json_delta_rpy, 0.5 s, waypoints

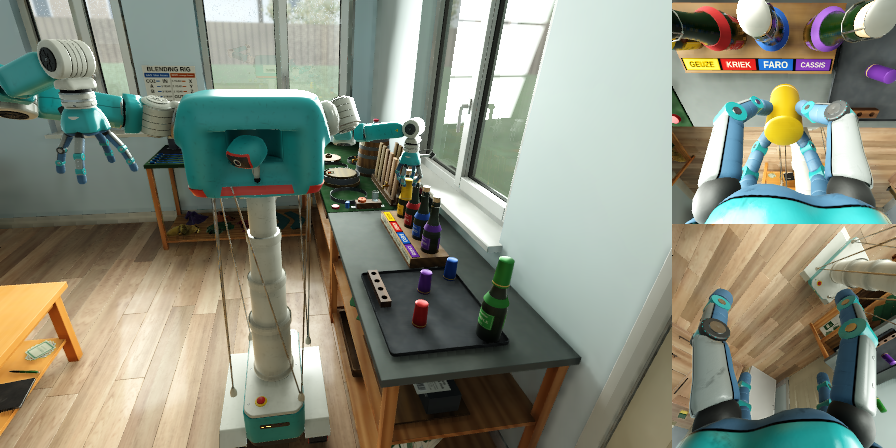R 366 -317 548, 0 0 -100, 0 100 0, 126, tips 0 -73 123, 72 0 123, 0 72 123, -72 0 123. L -118 568 313, -1 0 -100, 71 71 -1, 38, tips 0 26 123, 25 0 123, 0 -25 123, -25 0 123. Base. Camera 1194 75 793, -89 14 -44, 15 99 2

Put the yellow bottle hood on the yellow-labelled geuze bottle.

{"right": {"position": {"x": 0.2, "y": 0.0, "z": -0.4}, "thumb": {"thumb_x": 0.0, "thumb_y": 0.1, "thumb_z": 0.0}, "index": {"index_x": -0.1, "index_y": 0.0, "index_z": 0.0}, "middle": {"middle_x": 0.0, "middle_y": -0.1, "middle_z": 0.0}, "ring": {"ring_x": 0.1, "ring_y": 0.0, "ring_z": 0.0}}, "left": {"position": {"x": -176.6, "y": 53.6, "z": 56.9}, "rotation": {"roll": -0.5, "pitch": -0.2, "yaw": 0.5}, "grip": 0.18, "thumb": {"thumb_x": 0.0, "thumb_y": -2.3, "thumb_z": -1.3}, "index": {"index_x": -4.0, "index_y": 0.0, "index_z": -1.1}, "middle": {"middle_x": 0.0, "middle_y": 4.3, "middle_z": -1.6}, "ring": {"ring_x": 4.8, "ring_y": 0.0, "ring_z": -1.5}}}
